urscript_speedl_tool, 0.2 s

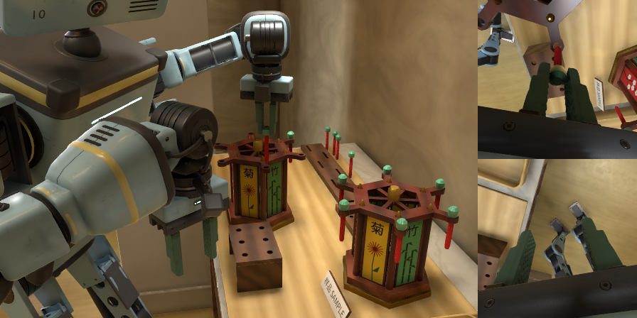R -81 418 582, 0 100 0, -76 0 -65, 52. L 53 368 1011, -1 100 0, 95 1 -31, 18. Base. Camera 683, -1 40 92, 100 3 0

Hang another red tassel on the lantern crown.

speedl(in_tool([0.000, 0.000, 0.000, 0.00, 0.00, 0.00]), a=5) # right
rq_move(135) # right
speedl(in_tool([0.000, 0.000, 0.022, 0.00, 0.00, 0.00]), a=5) # left
rq_move(225) # left
set_base([0.000, 0.000, 0.00])
